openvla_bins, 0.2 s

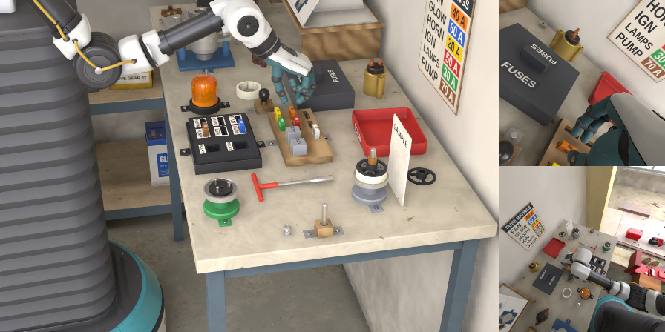R 91 -149 1684, 1 83 56, 98 -11 15, 16, tips 15 32 125, 24 62 126, 6 62 125, -10 40 66, -21 39 59. Base. Camera 895, -1 -83 -56

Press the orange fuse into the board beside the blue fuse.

129 133 132 128 128 128 41 128 128 128 128 128 128 128 128 128 128 128 128 128 128 128 128 128 128
